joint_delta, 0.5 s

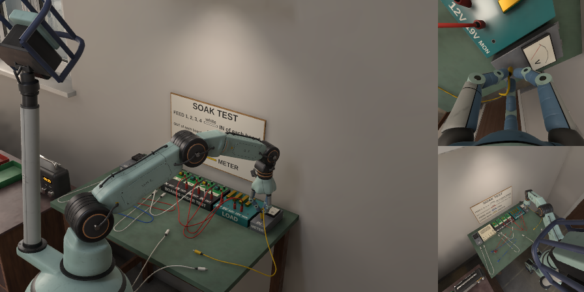R joints 21 55 50 3 67 38, 612 -242 92, 1 -1 -100, 50 -87 1, 11, tips 0 -13 146, 12 7 147, -12 7 146. Torso joints 262. Base. Camera -752 -960 1131, 74 51 -45, 58 -81 3

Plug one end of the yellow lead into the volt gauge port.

R498500497499503503499t500500500i500500500m500500500 B500500500
